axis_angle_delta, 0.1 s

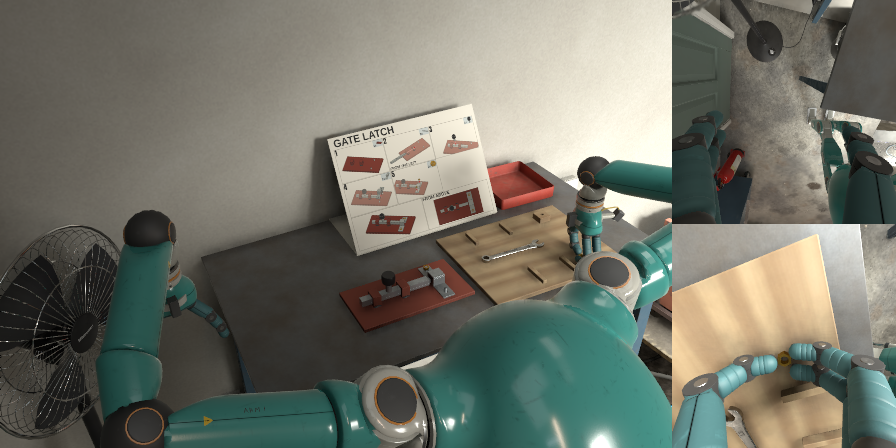R 346 -519 11, -1 -1 -100, -91 42 1, 11, tips 0 -15 129, 12 13 130, -12 13 130. L 399 423 206, 0 0 -100, 0 -100 0, 126, tips 0 75 145, 12 -74 147, -12 -74 147. Base. Camera -406 544 942, 73 -40 -55, -51 -86 -7

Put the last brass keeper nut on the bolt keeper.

right position: 0.0 0.0 -0.1; rotation: -0.10 0.99 -0.02 0.1; gripper: 0.5; thumb: 0.0 0.3 0.0; index: 0.0 -0.5 0.0; middle: 0.0 -0.4 0.0
left position: 0.0 0.0 0.0
base: 0.0 0.0 0.0
